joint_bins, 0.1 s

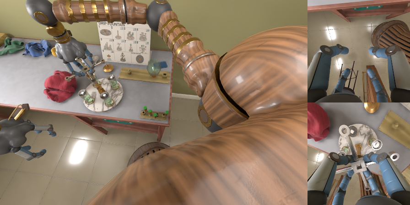R joints 19 89 -83 91 -92 97 40, 692 28 1120, 1 -1 -100, -85 -53 0, 42, tips 0 -30 179, 31 -1 179, 0 31 178, -31 0 178. L joints 81 92 -95 137 -92 85 -34, 460 360 1049, 0 0 -100, 0 -100 0, 90, tips 0 55 179, 55 0 179, 0 -55 179, -55 0 179. Torso joints 383. Base. Camera 91 -33 1608, 39 -26 -88, -55 -83 0

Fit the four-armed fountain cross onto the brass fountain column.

128 127 127 128 127 127 128 35 128 128 128 128 128 128 128 128 128 128 128 128 128 128 128 128 128 128 128 117 128 128 128 128 128 128 128 128 128 128 128 128 128 128 128 128
